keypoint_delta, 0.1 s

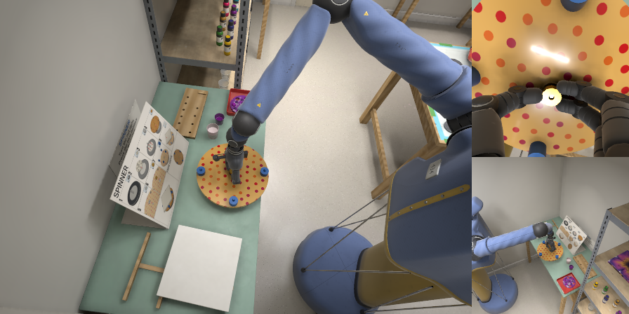R 51 1048 559, 0 100 -1, -17 1 99, 18, tips 0 -22 158, 15 18 159, -15 19 159. Base. Camera 1114, 5 85 52, 100 -6 0

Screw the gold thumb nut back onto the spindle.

R500500500487501517513500486t500505498i500496498m500495498 B500500500
